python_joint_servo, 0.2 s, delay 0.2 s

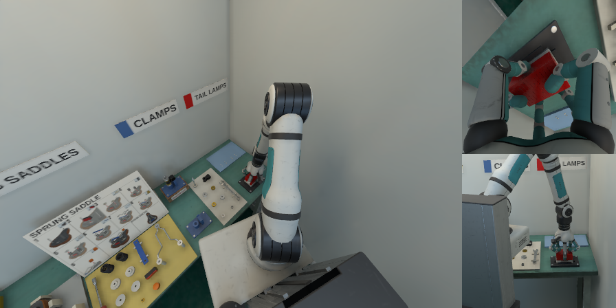R joints 26 36 125 13 16 -59, 444 -172 902, 7 3 -100, 93 36 8, 58, tips 0 -37 146, 26 -9 108, 22 30 147, -22 30 147, -26 -9 109. Torso joints 795. Base. Camera 14 155 1738, 60 -25 -76, -39 -92 0
arm.servo_j([0.459, 0.633, 2.183, 0.222, 0.280, -1.037])
arm.gripper.move(0.058)
arm.move_thumb(0.000, -0.037, 0.146)
arm.move_index(0.026, -0.009, 0.108)
arm.move_middle(0.022, 0.030, 0.147)
arm.move_ring(-0.022, 0.030, 0.147)
arm.move_little(-0.026, -0.009, 0.109)
torso.move(0.795)
base.move(0.000, 0.000, 0.000)

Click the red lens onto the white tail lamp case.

arm.servo_j([0.432, 0.653, 2.147, 0.049, 0.328, -0.845])
arm.gripper.move(0.043)
arm.move_thumb(0.000, -0.027, 0.143)
arm.move_middle(0.019, 0.024, 0.145)
arm.move_ring(-0.019, 0.024, 0.145)
arm.move_little(-0.026, -0.008, 0.109)
